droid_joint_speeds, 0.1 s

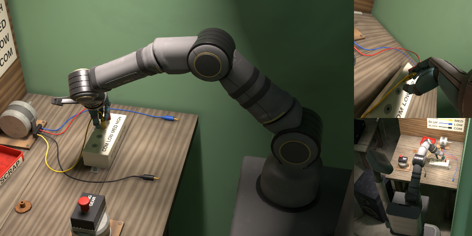R joints 4 41 3 78 136 -67 -71, 556 -123 87, 1 -1 -100, -1 -100 1, 25, tips 13 20 104, 18 58 105, 4 58 105. Torso joints 516. Base. Camera 133 909 960, 16 -77 -62, -98 -20 0

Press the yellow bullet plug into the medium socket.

[0.06, -0.33, 0.03, 0.19, 0.03, -0.08, -0.11, 0.65, 0.000, 0.000, 0.000, -0.009, 0.005, 0.000, 0.000, 0.000, 0.000, 0.001, 0.000, 0.000, 0.00]
